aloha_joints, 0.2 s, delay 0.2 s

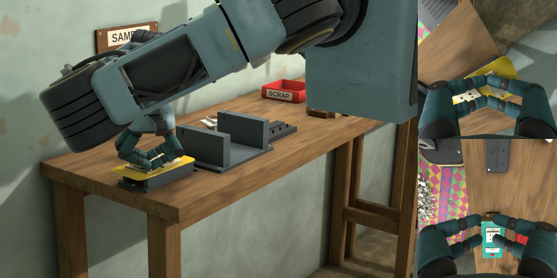R joints 104 91 -105 108 -90 89 -163, 397 -430 143, 0 0 -100, 100 0 0, 14, tips 19 -15 109, 19 15 109, -19 15 109, -19 -15 110. L joints 56 37 -72 110 -122 91 122, 439 116 31, 12 -3 -99, 57 82 4, 0, tips 19 6 109, 19 -6 109, -19 -5 108, -19 5 108. Torso joints 673. Base. Camera -311 898 434, 59 -75 -31, -79 -62 0
[0.981, 0.642, -1.264, 1.913, -2.135, 1.593, 2.133, 0.00, 0.019, 0.006, 0.109, 0.019, -0.006, 0.109, -0.019, -0.005, 0.108, -0.019, 0.005, 0.108, 1.810, 1.580, -1.826, 1.879, -1.566, 1.550, -2.844, 0.12, 0.019, -0.015, 0.109, 0.019, 0.015, 0.109, -0.019, 0.015, 0.109, -0.019, -0.015, 0.110, 0.673, 0.000, 0.000, 0.000]

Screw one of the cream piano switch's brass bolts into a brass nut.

[1.075, 0.704, -1.376, 1.939, -1.971, 1.460, 1.015, 0.00, 0.019, -0.005, 0.099, 0.019, 0.010, 0.093, -0.019, 0.011, 0.093, -0.019, -0.010, 0.094, 1.808, 1.580, -1.827, 1.878, -1.567, 1.546, -2.844, 0.12, 0.019, -0.015, 0.109, 0.019, 0.015, 0.109, -0.019, 0.016, 0.109, -0.019, -0.015, 0.110, 0.674, 0.000, 0.000, 0.000]
